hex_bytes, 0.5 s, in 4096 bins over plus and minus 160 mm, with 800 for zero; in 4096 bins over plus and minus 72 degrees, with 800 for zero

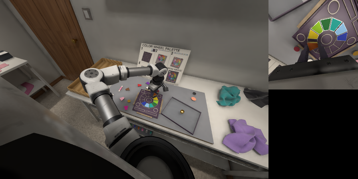R 151 538 432, 0 100 1, -75 0 -66, 32. Base. Camera 1361, 0 75 66, 100 0 0

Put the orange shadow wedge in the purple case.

8277F881F801804828C34800800800
